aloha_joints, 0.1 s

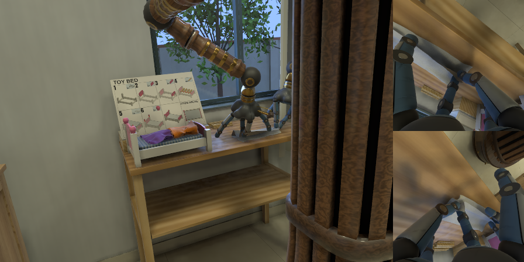R joints 71 72 -108 104 84 -66 -55, 597 -314 798, 1 34 -94, 3 94 34, 0, tips 0 -8 181, 116 0 177, -2 7 182, -115 0 177. L joints 5 92 -128 110 48 -59 111, 583 -105 799, 40 -10 -91, -88 22 -42, 0, tips 0 9 181, 123 0 173, 0 -8 183, -123 0 174. Torso joints 344. Base. Camera -446 514 1144, 90 -34 -26, -37 -92 -8
[0.090, 1.601, -2.236, 1.916, 0.836, -1.036, 1.933, 0.00, 0.000, 0.009, 0.181, 0.123, 0.000, 0.173, 0.000, -0.008, 0.183, -0.123, 0.000, 0.174, 1.245, 1.250, -1.887, 1.822, 1.459, -1.146, -0.958, 0.00, 0.000, -0.008, 0.181, 0.116, 0.000, 0.177, -0.002, 0.007, 0.182, -0.115, 0.000, 0.177, 0.344, 0.000, 0.000, 0.000]

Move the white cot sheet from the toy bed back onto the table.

[0.088, 1.588, -2.239, 1.915, 0.825, -1.041, 1.939, 0.00, 0.000, -0.001, 0.176, 0.123, 0.000, 0.173, 0.000, 0.007, 0.176, -0.123, 0.000, 0.173, 1.249, 1.244, -1.894, 1.821, 1.452, -1.143, -0.960, 0.00, 0.000, 0.007, 0.172, 0.116, 0.000, 0.177, 0.000, -0.015, 0.171, -0.115, 0.000, 0.177, 0.344, 0.000, 0.000, 0.000]
